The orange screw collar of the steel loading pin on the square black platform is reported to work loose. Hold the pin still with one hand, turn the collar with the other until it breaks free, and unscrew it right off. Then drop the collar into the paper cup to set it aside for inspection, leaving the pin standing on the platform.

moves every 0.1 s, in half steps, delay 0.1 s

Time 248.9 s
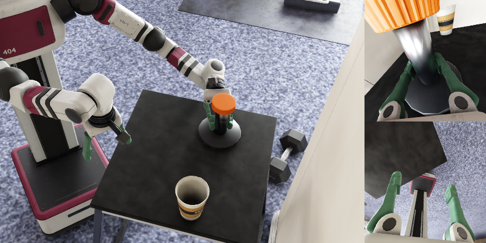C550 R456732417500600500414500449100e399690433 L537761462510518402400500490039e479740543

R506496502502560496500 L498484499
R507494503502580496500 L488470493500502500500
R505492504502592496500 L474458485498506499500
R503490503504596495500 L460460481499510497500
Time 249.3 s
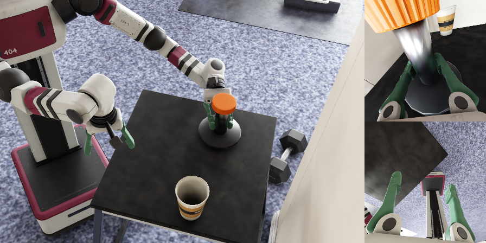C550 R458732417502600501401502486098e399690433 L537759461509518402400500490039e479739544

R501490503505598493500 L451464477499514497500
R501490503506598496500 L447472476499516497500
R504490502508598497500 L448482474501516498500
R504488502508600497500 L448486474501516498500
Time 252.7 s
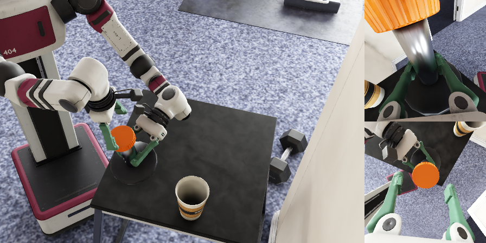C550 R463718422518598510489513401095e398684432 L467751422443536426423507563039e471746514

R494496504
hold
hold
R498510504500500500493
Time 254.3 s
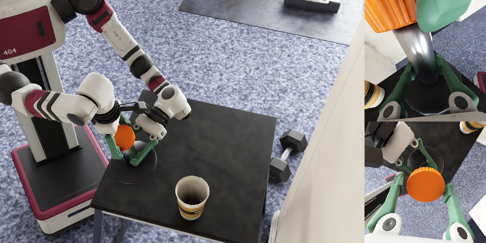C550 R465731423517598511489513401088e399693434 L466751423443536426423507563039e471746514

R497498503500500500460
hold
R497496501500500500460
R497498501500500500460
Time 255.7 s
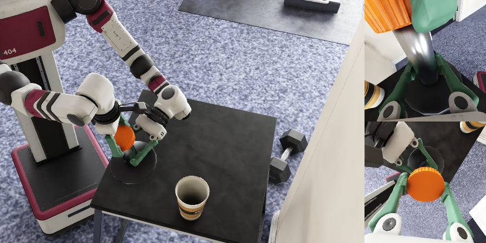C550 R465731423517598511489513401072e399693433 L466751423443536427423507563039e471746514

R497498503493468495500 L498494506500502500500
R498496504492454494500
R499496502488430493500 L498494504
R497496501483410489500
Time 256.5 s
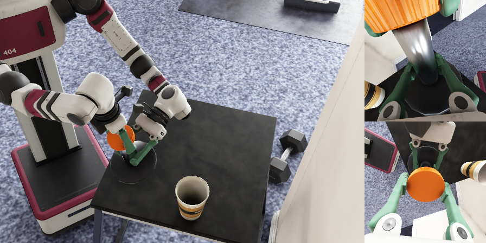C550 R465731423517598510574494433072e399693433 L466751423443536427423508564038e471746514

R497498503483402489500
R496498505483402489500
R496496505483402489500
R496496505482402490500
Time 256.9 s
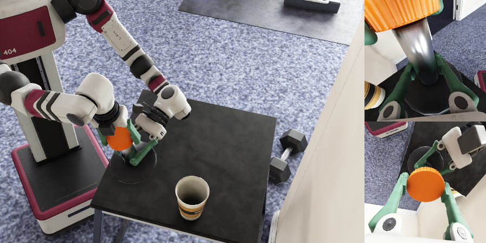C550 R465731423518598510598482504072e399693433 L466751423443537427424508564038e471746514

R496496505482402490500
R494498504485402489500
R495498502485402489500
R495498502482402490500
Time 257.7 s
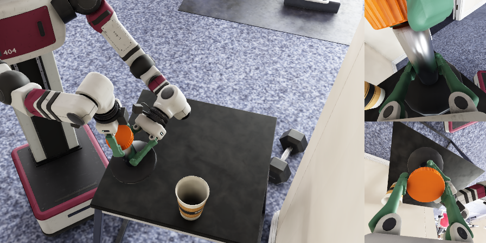C550 R465730423518598510497490599072e399693434 L466751423443537427423508564038e471746514

R495498502484402491500
R495496502482402490500
R494498504482402490500
R494498504484402491500
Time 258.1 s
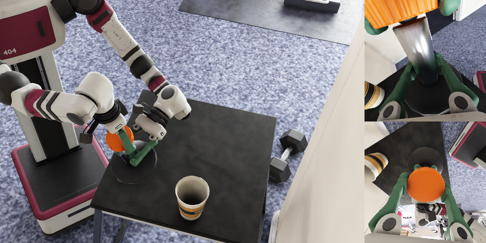C550 R465730423518598510430506571072e399693433 L466751423443537427423507564038e471746514

R493498501484402491500
R493496501483402493500
R493496501483402493500
R495496502482406490500
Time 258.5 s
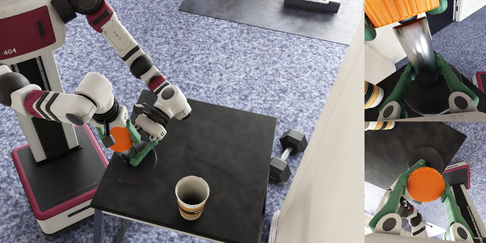C550 R465730423518598511402518502072e399693433 L466751423443537427423506563038e471746514

R497494503484420491500 L498492504
R497492503488438493500
R497490501493466495500
R496490500
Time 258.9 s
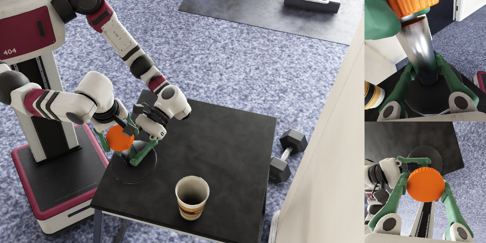C550 R464729423517598511420520443072e399692433 L466751423443536427423507564038e471746514

hold
R497496503500500500500
hold
hold
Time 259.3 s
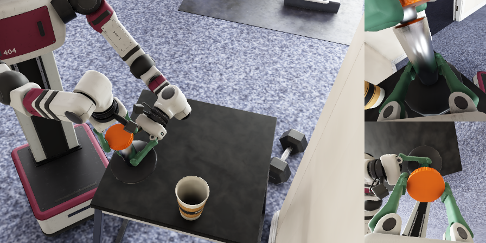C550 R464728423517598511423520439072e399692433 L466751423443536427423507564038e471746514

R498504504
R500510504500500500523
R501508503
hold
R497498503
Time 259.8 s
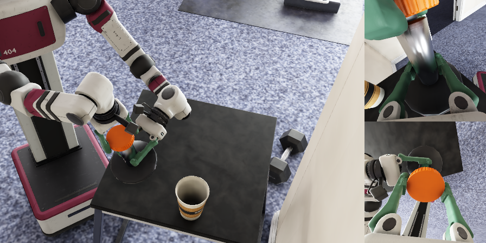C550 R464730423517598511423520439073e399692433 L466751423443536427423507563038e471746514

hold
hold
R497496503
R496484500
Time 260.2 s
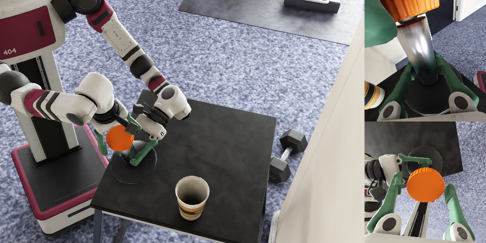C550 R464730423517598511423520439095e399692433 L466751423443536427423507564038e471746514

R492468499
R488454497
R488446497 L500494504
R488450497 L512494512497496501500
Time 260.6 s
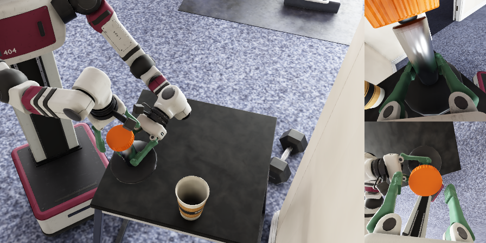C550 R463724422517598511423520439095e398689432 L466751423443536427423507564038e471746514

R490456498 L527492518497490503500
R493466501 L545492528495484502500
R495478502 L561494536492480503500
R495488502 L576494545491474505500
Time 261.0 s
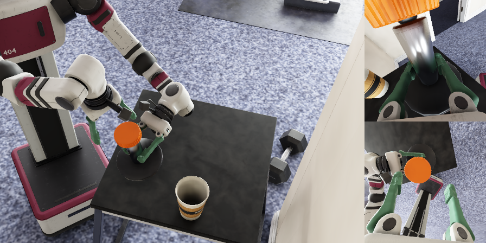C550 R462715421517598511423520439095e398682432 L473751426448534422419507558038e473746519

L587494552491470507500
L590494553491470507500
L590496553493470506500
L591496552493468506500
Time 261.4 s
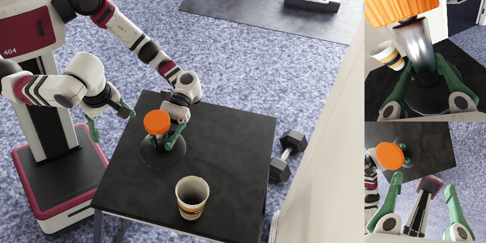C550 R461714421517598511423520439095e398681432 L492750437464525410408506539038e476744533

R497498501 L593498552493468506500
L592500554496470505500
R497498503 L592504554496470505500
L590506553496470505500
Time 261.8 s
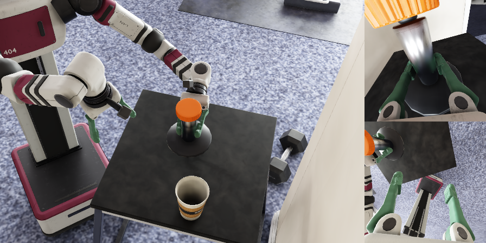C550 R462714421517598511423520439095e398681432 L513751448485520403401503516038e478741543

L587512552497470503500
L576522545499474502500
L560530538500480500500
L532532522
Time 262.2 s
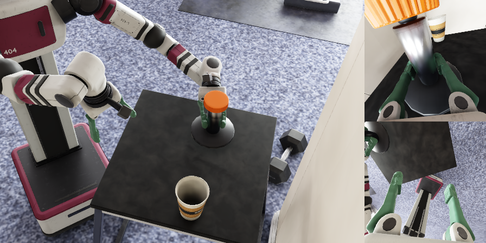C550 R462714422517598511423520439095e398681432 L532755459505517402400500495038e479739546

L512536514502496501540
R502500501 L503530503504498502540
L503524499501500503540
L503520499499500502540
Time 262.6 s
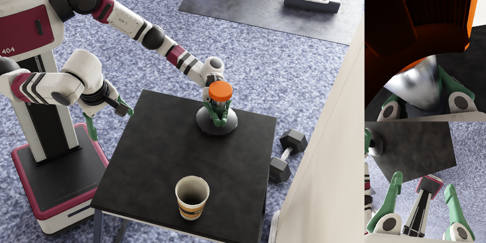C550 R460713422518598511423520439095e398681432 L536758462510518402401501490000e479739543

R506502496 L503520499499500502540
L503518499497500501540
L502518494497500501540
L502520494497500501540
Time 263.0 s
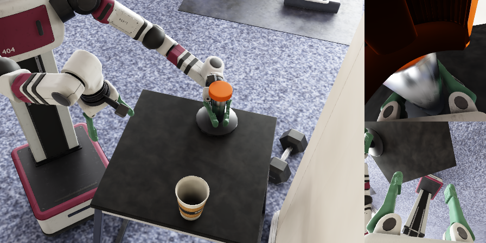C550 R460713422518598511423520439095e398681432 L536759462510518402401501490019e479739544

L502520494497500501540
L502520496499500502540
L502520496499500502540
L502518496497500501540
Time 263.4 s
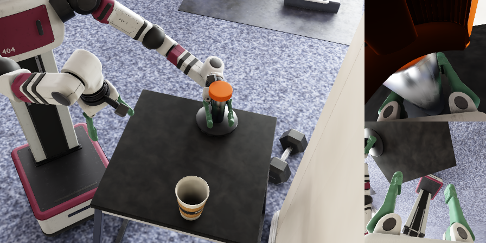C550 R460713422518598511423520439095e398681432 L536759462510518402401500490055e479739544

L502518496497500501533
hold
hold
hold
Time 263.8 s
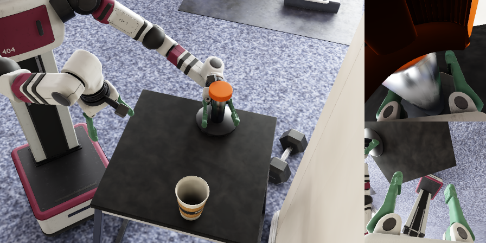C550 R460713422518598511423520439095e398681432 L536759462510518402401500490091e479739544

hold
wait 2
L498506499
L497496503
L496490509
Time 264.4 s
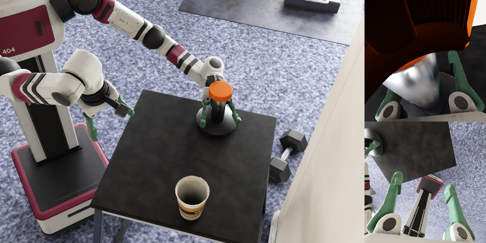C550 R461713422517598511423520439095e398681432 L536759462510518402401500490097e479739545

L494492519498500499493
R496498500 L493496532
R497498501 L495500542500500500473
R502500501 L497504542
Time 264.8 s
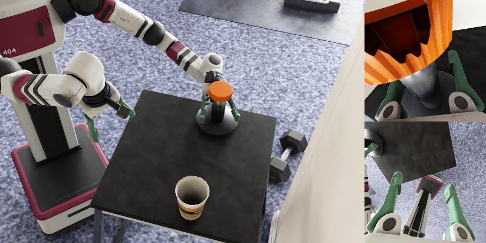C550 R461713422517598511423520439095e398681432 L535757466510517402401500489097e478738550

L495506537500500500470
L496504524
R498500499 L496502514
L498502504
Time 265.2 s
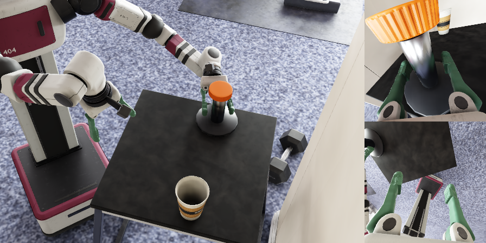C550 R461713422517598511423520439095e398680432 L535758474511518402401500489066e477737556

hold
hold
L500500500500502500460
L500500500500502500460
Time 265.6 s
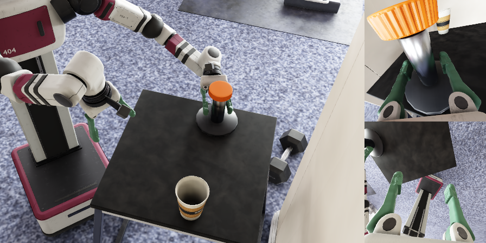C550 R461713422517598511423520439095e398681432 L535758475510518402401500489062e477737557

L500500500500500500460
hold
L498500499500500500460
L498498499500500500460
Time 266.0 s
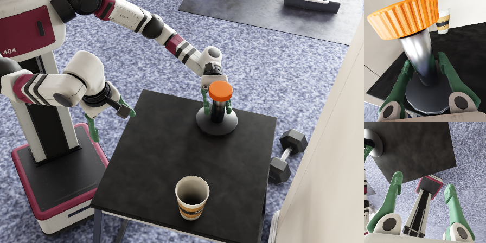C550 R461713422517598511423520439095e398681432 L535758475510518402400500490050e477737556

L498500499500500500460
L499498502500500500490
L499498502500500500490
L497498501500500500490
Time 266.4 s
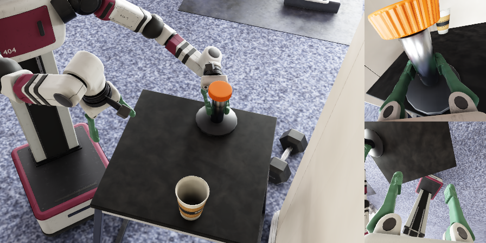C550 R461713422517598511423520439095e398681432 L535758475510518402401500490040e477737556

hold
hold
hold
hold
hold
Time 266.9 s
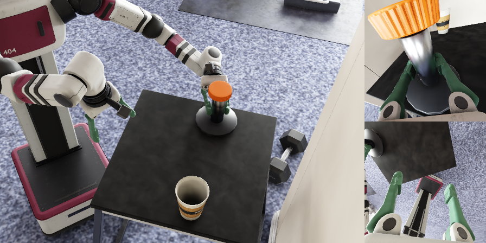C550 R461713422517598511423520439095e398681432 L535758475510518402401500490040e477737556

L498494499
L498490499
L500484496
L501478487
L500480474
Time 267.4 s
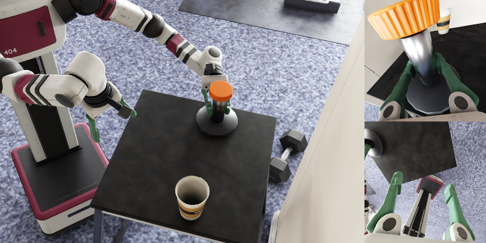C550 R462714422517598511423520439095e398681432 L535757474510518402401499490040e477737557

L500482463
L504490460
L503496462
L504502471
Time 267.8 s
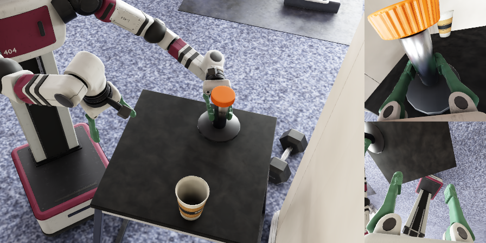C550 R462714421517598511423520439095e398681432 L536756466510518402400500490040e479737551

L501504483
L496504494
L494506498498500499540
L496502500500500500540
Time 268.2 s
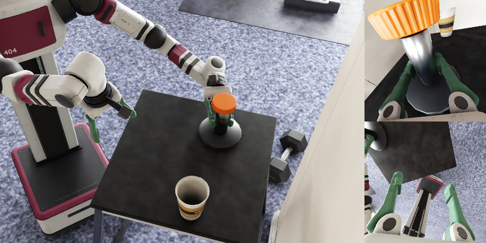C550 R462714422517598511423520439095e398681432 L537758462510517402401500490040e479739545

L497502503500500500540
L499504502500500500540
L499506502502500501540
L499502502502500501540
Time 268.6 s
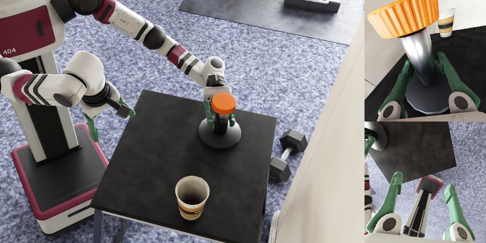C550 R461713422517598511423520439095e398681432 L537758462510517402400500490057e479739544

L499500502500500500536
hold
L500500500
hold
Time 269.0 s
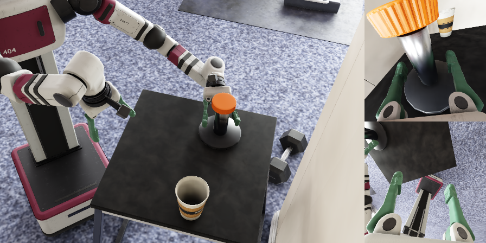C550 R461713422517598511423520439095e398681432 L537758462509517402400500490093e479739544

hold
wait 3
L500502500
L503502499
hold
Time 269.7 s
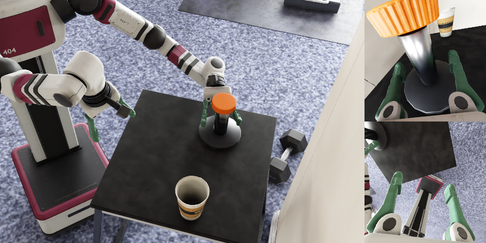C550 R461713422517598511423520439095e398681432 L537759462510517402400500490097e479739544

hold
hold
L497488501511498500500
L498478499521498502500
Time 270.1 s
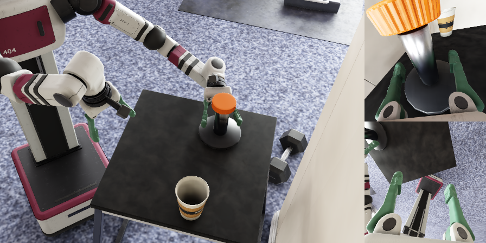C550 R461713422517598511423520439095e398681432 L537759462510518402400500490097e479739544

L499470502525500502500
L499466502527502503500
L498464499531502504500
L498464499532502502500
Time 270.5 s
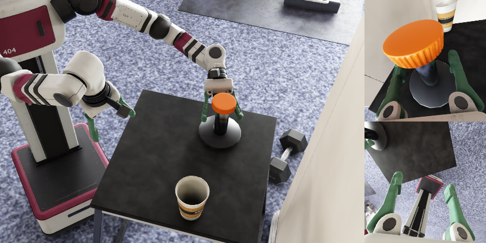C550 R461713422517598511423520439095e398681432 L537752462509538408401500490097e484732549

L499466502530500502500
L499468502529500504500
L499466502529500504500
L499466502529500504500
